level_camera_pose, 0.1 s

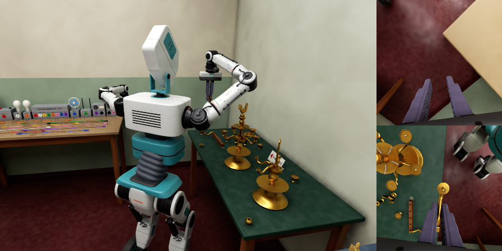R 137 301 1347, -1 100 9, -99 0 -12, 9. L -512 581 1775, 4 100 8, -91 0 42, 32. Base. Camera 741, 1 34 94, 100 -2 0
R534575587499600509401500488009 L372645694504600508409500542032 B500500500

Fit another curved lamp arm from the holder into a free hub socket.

R534575587499600509401500488000 B500500427
